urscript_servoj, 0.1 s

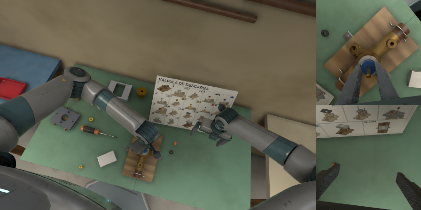R joints 86 53 -119 107 77 -60 58, 534 -338 149, 0 0 -100, 0 -100 0, 128. L joints 60 7 -101 108 57 -86 -11, 379 -75 103, 0 0 -100, -89 45 0, 30. Torso joints 925. Base. Camera 165 -131 1037, 45 8 -89, 36 -93 10
servoj([1.5010, 0.9206, -2.0810, 1.8610, 1.3421, -1.0462, 1.0140]) # right
rq_move(0) # right
servoj([1.0484, 0.1165, -1.7676, 1.8896, 0.9957, -1.5086, -0.1958]) # left
rq_move(196) # left
set_torso([0.925])
set_base([0.000, 0.000, 0.0000])

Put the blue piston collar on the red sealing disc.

servoj([1.0717, 0.1095, -1.7998, 1.8828, 1.0099, -1.4770, -0.3465]) # left
rq_move(255) # left
set_base([0.000, 0.000, 0.0003])
